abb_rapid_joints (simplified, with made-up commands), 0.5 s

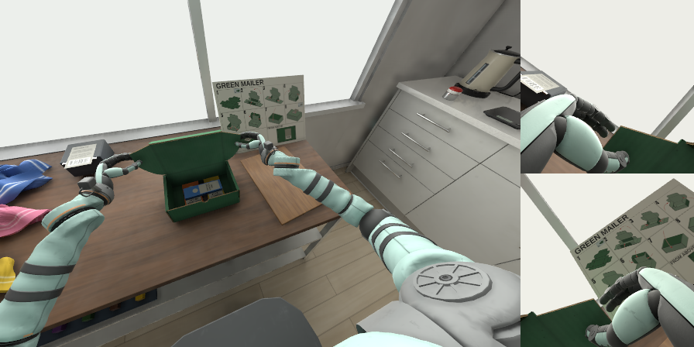R joints 34 43 -26 101 8 -30 140, 640 -169 928, 56 82 -14, 83 -56 0, 29, tips 12 18 104, 17 60 105, 4 59 105. L joints 31 32 -16 102 22 -31 116, 637 159 930, 55 -83 -14, -83 -55 0, 29, tips 13 -18 104, 17 -59 105, 3 -61 105. Torso joints 197. Base. Head -22 39. Camera 167 -32 1314, 59 -29 -75, -36 -93 7
T_ROB_R: MoveAbsJ [34.3,42.6,-26.2,101.2,7.8,-29.6,140.3], v10, fine, tool0;
T_ROB_R: g_MoveTo 28.9;
T_ROB_R: Set_thumb [12.4,18.3,104.2];
T_ROB_R: Set_index [17.4,60.0,105.0];
T_ROB_R: Set_middle [3.8,59.4,105.1];
T_ROB_L: MoveAbsJ [30.6,31.8,-16.0,101.5,21.9,-31.5,115.5], v10, fine, tool0;
T_ROB_L: g_MoveTo 29.2;
T_ROB_L: Set_thumb [12.9,-18.3,104.2];
T_ROB_L: Set_index [17.3,-59.2,105.4];
T_ROB_L: Set_middle [3.5,-61.1,104.8];
Set_torso [196.8];
Set_base [0.0,0.0,0.0];
Set_head [-21.7,38.9];

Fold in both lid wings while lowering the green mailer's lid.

T_ROB_R: MoveAbsJ [35.5,39.2,-26.9,101.3,6.7,-32.4,140.3], v50, fine, tool0;
T_ROB_R: g_MoveTo 14.9;
T_ROB_R: Set_thumb [12.5,23.8,104.2];
T_ROB_R: Set_index [17.4,52.4,105.0];
T_ROB_R: Set_middle [3.8,50.0,105.2];
T_ROB_L: MoveAbsJ [31.3,27.7,-16.1,101.7,19.7,-33.9,115.2], v50, fine, tool0;
T_ROB_L: g_MoveTo 16.1;
T_ROB_L: Set_thumb [13.1,-24.2,104.2];
T_ROB_L: Set_index [17.2,-49.8,105.4];
T_ROB_L: Set_middle [3.5,-53.5,104.9];
Set_base [0.1,-0.1,0.0];
